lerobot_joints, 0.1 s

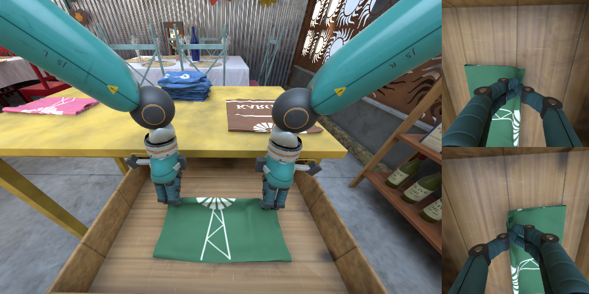R joints 92 34 -121 90 -83 41 72, 404 -117 717, -8 2 -100, -100 4 8, 0, tips 0 -6 145, 12 3 146, -12 4 146. L joints 92 33 -121 87 -81 44 64, 415 118 717, -8 1 -100, 100 -5 -8, 0, tips 0 6 145, 12 -1 145, -12 -5 147. Torso joints 485. Base. Head 0 38. Camera 194 0 1054, 79 0 -62, 0 -100 0
{"right_j1.pos": 92.4, "right_j2.pos": 33.9, "right_j3.pos": -121.1, "right_j4.pos": 90.0, "right_j5.pos": -83.2, "right_j6.pos": 41.3, "right_j7.pos": 72.1, "right_grip.pos": 0, "right_thumb_x.pos": 0.0, "right_thumb_y.pos": -6.0, "right_thumb_z.pos": 145.3, "right_index_x.pos": 11.5, "right_index_y.pos": 3.5, "right_index_z.pos": 146.0, "right_middle_x.pos": -11.5, "right_middle_y.pos": 4.0, "right_middle_z.pos": 146.4, "left_j1.pos": 92.3, "left_j2.pos": 32.6, "left_j3.pos": -120.6, "left_j4.pos": 86.7, "left_j5.pos": -80.8, "left_j6.pos": 43.7, "left_j7.pos": 64.1, "left_grip.pos": 0, "left_thumb_x.pos": 0.0, "left_thumb_y.pos": 5.9, "left_thumb_z.pos": 144.9, "left_index_x.pos": 11.5, "left_index_y.pos": -0.5, "left_index_z.pos": 145.5, "left_middle_x.pos": -11.5, "left_middle_y.pos": -4.6, "left_middle_z.pos": 146.9, "t1.pos": 484.8, "forward.pos": 0.0, "left.pos": 0.0, "turn_left.pos": 0.0, "pan.pos": 0.0, "tilt.pos": 38.1}

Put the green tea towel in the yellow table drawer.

{"right_j1.pos": 91.2, "right_j2.pos": 32.8, "right_j3.pos": -121.5, "right_j4.pos": 88.2, "right_j5.pos": -84.6, "right_j6.pos": 40.3, "right_j7.pos": 72.6, "right_grip.pos": 0, "right_thumb_x.pos": 0.0, "right_thumb_y.pos": 19.0, "right_thumb_z.pos": 129.4, "right_index_x.pos": 11.5, "right_index_y.pos": -14.7, "right_index_z.pos": 136.0, "right_middle_x.pos": -11.5, "right_middle_y.pos": -16.0, "right_middle_z.pos": 135.4, "left_j1.pos": 90.9, "left_j2.pos": 31.4, "left_j3.pos": -121.0, "left_j4.pos": 84.7, "left_j5.pos": -82.0, "left_j6.pos": 42.6, "left_j7.pos": 64.3, "left_grip.pos": 0, "left_thumb_x.pos": 0.0, "left_thumb_y.pos": -18.4, "left_thumb_z.pos": 130.2, "left_index_x.pos": 11.5, "left_index_y.pos": 16.5, "left_index_z.pos": 135.2, "left_middle_x.pos": -11.5, "left_middle_y.pos": 15.8, "left_middle_z.pos": 135.4, "t1.pos": 484.9, "forward.pos": -0.2, "left.pos": 0.0, "turn_left.pos": 0.0, "pan.pos": 0.0, "tilt.pos": 37.9}
